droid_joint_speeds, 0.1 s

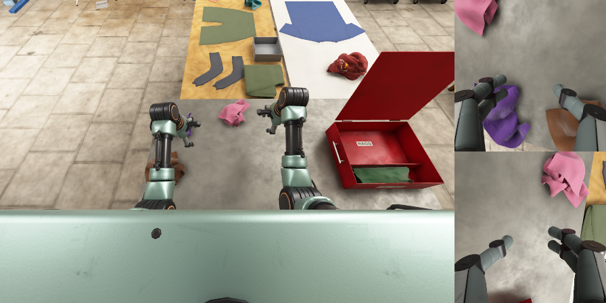R joints 18 -6 95 0 -94 -3, 574 -181 1022, 31 10 -94, 95 6 32, 53, tips 0 -35 145, 12 35 147, -12 35 147. L joints 11 -7 97 3 -93 1, 532 162 984, 26 -17 -95, -97 -2 -26, 70, tips 0 44 146, 12 -43 147, -12 -42 147. Torso joints 896. Base. Head 0 63. Camera 118 0 1637, 45 0 -89, 0 -100 0

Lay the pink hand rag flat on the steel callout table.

[-0.23, -0.11, -0.05, 0.12, 0.68, -0.39, 0.60, 0.000, 0.034, 0.000, 0.000, -0.027, 0.001, 0.000, -0.026, 0.001, 0.01, 0.00, -0.01, 0.00, 0.00, 0.00, 0.44, 0.000, 0.000, 0.000, 0.000, 0.000, 0.000, 0.000, 0.000, 0.000, 0.000, 0.000, 0.000, 0.00, 0.00, 0.00]
